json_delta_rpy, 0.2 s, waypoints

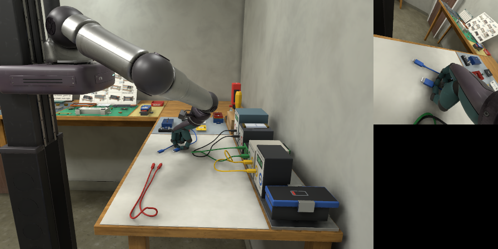R 381 170 -4, -3 -4 -100, -76 65 0, 0, tips 17 37 106, 19 52 107, 7 44 70, -10 40 62, -21 39 56. Base. Camera 439 -809 377, -3 96 -27, 100 3 0

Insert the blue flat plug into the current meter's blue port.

{"arm": {"position": {"x": -0.1, "y": -0.6, "z": 10.0}, "thumb": {"thumb_x": 0.5, "thumb_y": 4.0, "thumb_z": -1.7}, "index": {"index_x": 0.0, "index_y": -2.2, "index_z": -1.4}, "middle": {"middle_x": 0.0, "middle_y": 0.0, "middle_z": -2.4}, "ring": {"ring_x": 0.0, "ring_y": 1.0, "ring_z": -1.6}, "little": {"little_x": 0.0, "little_y": 0.5, "little_z": -1.4}}, "base": {"forward": 0.0, "left": 0.1, "turn_left": 0.0}}
